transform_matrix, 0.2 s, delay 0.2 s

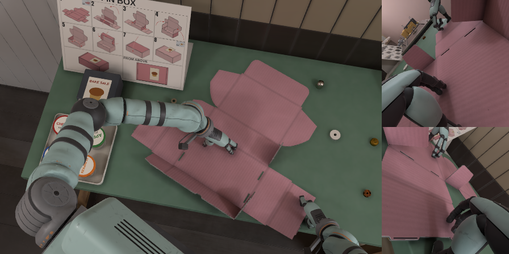R 473 -255 2, 11 14 -98, 62 77 18, 22, tips 14 15 90, 13 64 92, 5 37 63. L 494 74 14, 1 -1 -100, -36 93 -2, 75, tips 12 4 105, 18 -85 106, 4 -81 105. Base. Camera 69 -109 1347, 30 21 -93, 57 -82 0
right matrix: -0.780 0.616 0.112 0.473 0.626 0.768 0.135 -0.255 -0.003 0.176 -0.984 0.002; gripper: 0.022; thumb: 0.014 0.015 0.090; index: 0.013 0.064 0.092; middle: 0.005 0.037 0.063
left matrix: -0.935 -0.355 0.008 0.494 -0.355 0.935 -0.014 0.074 -0.003 -0.016 -1.000 0.014; gripper: 0.075; thumb: 0.012 0.004 0.105; index: 0.018 -0.085 0.106; middle: 0.004 -0.081 0.105
base: 0.000 0.000 0.000

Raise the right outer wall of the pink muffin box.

right matrix: -0.793 0.600 0.109 0.471 0.610 0.779 0.146 -0.231 0.002 0.182 -0.983 0.031; gripper: 0.023; index: 0.013 0.063 0.091
left matrix: -0.936 -0.351 0.004 0.492 -0.351 0.936 -0.019 0.077 0.003 -0.019 -1.000 0.001; gripper: 0.078; thumb: 0.013 0.005 0.104; middle: 0.004 -0.085 0.105
